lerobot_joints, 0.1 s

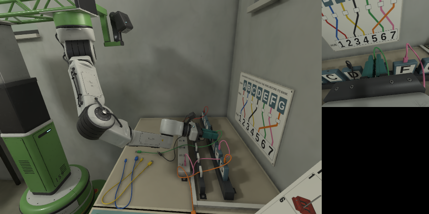R joints 65 57 -126 88 -51 -44 -59, 929 -53 121, 97 2 -23, 2 -100 0, 10. Torso joints 503. Base. Camera 751 -680 514, -10 93 -36, 99 9 -6
{"j1.pos": 64.8, "j2.pos": 57.4, "j3.pos": -125.7, "j4.pos": 87.9, "j5.pos": -51.2, "j6.pos": -43.6, "j7.pos": -58.9, "grip.pos": 11, "t1.pos": 503.4, "forward.pos": 0.0, "left.pos": 0.0, "turn_left.pos": 0.0}

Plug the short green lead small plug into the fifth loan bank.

{"j1.pos": 64.5, "j2.pos": 57.3, "j3.pos": -125.8, "j4.pos": 87.4, "j5.pos": -50.5, "j6.pos": -43.5, "j7.pos": -59.2, "grip.pos": 0, "t1.pos": 502.8, "forward.pos": 0.0, "left.pos": 0.0, "turn_left.pos": 0.0}
